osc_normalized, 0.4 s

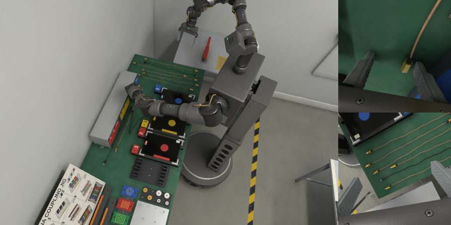R 481 -294 363, 0 34 -94, 100 0 0, 110. L 636 92 16, 10 -40 -91, 97 25 0, 63. Base. Camera 10 875 1475, 22 -46 -86, -87 -50 5

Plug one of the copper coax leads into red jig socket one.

[0.000, 0.000, 0.000, 0.000, 0.000, 0.000, -1.00, 0.001, -0.001, -0.004, -0.001, 0.001, -0.015, 0.59, 0.000, 0.000, 0.000]
